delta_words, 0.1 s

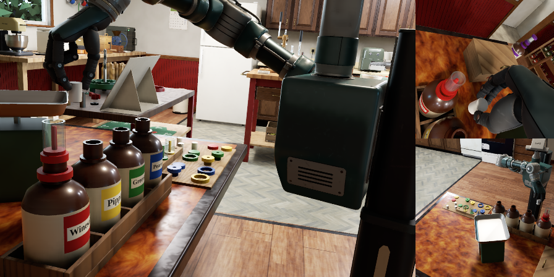R -233 96 697, 1 100 0, -83 1 -56, 16, tips 15 31 125, 24 63 125, 7 62 125, -10 42 58, -22 41 52. Base. Camera 1202, 2 25 97, 100 -7 0

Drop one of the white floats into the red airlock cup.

R left 12 up 1 near 51 ccw 3 close 15t501508498i500495499m500497499r500500500l500500500 B500500500
